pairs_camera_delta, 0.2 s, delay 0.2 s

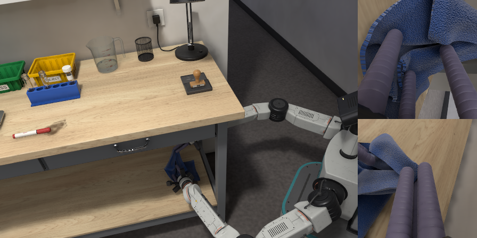R -15 174 1683, -78 58 23, -59 -54 -60, 8. L -6 304 1702, -31 -31 90, -16 -92 -37, 54. Camera 1605, -9 -77 -64

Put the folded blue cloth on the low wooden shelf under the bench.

R: position x=+0 y=+0 z=+0 grip=-4 | L: position x=+0 y=-3 z=-2 rotation rx=-1.2 ry=-0.6 rz=+0.9 grip=+1
